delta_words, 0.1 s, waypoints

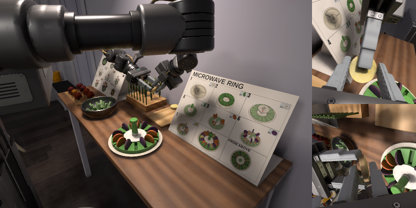R -8 286 774, -55 70 45, 54 71 -45, 20. L -22 287 785, 70 39 -59, -64 0 -77, 45. Base. Camera 497, -2 43 90, 100 4 0

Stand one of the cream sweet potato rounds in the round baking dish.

R left 1 close 13 L right 0 tipaway 0 close 1 B500500500
